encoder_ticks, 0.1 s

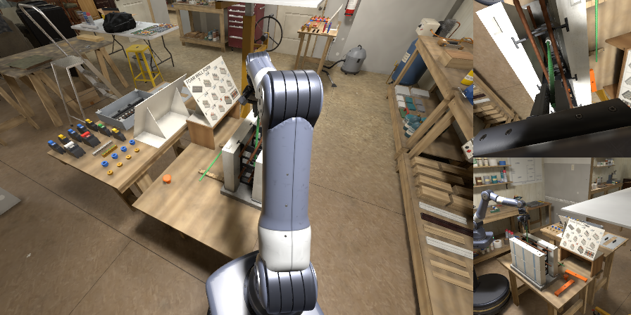R joints 17 40 56 -7 74 -149, 611 -193 468, 14 -16 -98, 72 69 -1, 12. Torso joints 574. Base. Head -20 47. Camera 17 125 920, 64 -24 -73, -35 -94 0
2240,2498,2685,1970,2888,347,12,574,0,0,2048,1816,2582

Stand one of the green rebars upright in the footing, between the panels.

2241,2501,2685,1971,2891,346,2,574,0,0,2048,1816,2582
